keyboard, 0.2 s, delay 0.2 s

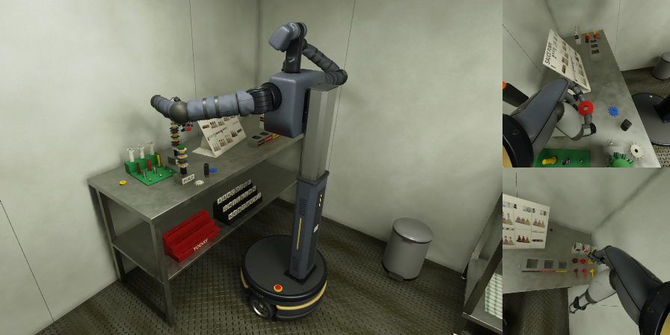R 231 332 1901, 0 100 0, -38 0 92, 96, tips 15 -12 123, 21 106 124, 4 106 125, -13 107 122, -28 104 102. L -331 563 1522, 39 91 -15, -37 0 -93, 15, tips 17 -26 106, 17 -68 107, 6 -45 63, -10 -43 56, -22 -42 51. Base. Camera 1613, 1 46 89, 100 -2 0

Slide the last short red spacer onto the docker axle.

L> a14 r2 s42 x15 thumb -1 3 0 index -1 -3 1
